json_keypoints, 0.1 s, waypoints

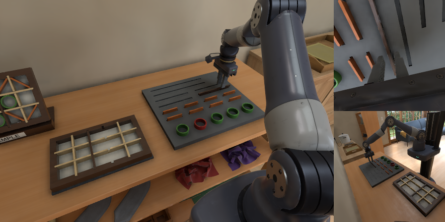R 615 -257 59, 1 0 -100, 100 0 1, 22. Base. Camera 6 302 605, 67 -30 -68, -41 -91 0
{"arm": {"points": [614.0, -256.5, 179.2, 594.0, -257.0, 59.1, 636.0, -256.9, 59.4]}, "base": [0.0, 0.0, 0.000]}

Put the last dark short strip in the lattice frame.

{"arm": {"points": [615.5, -241.1, 169.2, 595.5, -241.1, 49.1, 637.5, -241.5, 49.4]}, "base": [0.0, -0.2, 0.000]}
